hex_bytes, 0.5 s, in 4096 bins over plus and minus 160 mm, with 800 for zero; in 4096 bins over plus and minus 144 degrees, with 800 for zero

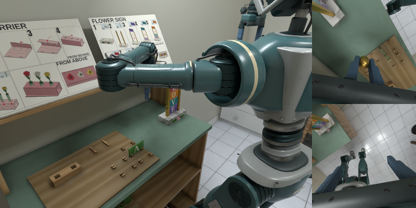R 447 174 980, 0 100 0, 89 0 45, 110. L -36 393 830, 0 100 0, -9 0 -100, 23. Base. Camera 639, 0 47 88, 100 -1 0

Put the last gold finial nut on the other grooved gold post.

800800800800800800000AE43465CB7FB8026A0FFF800800800
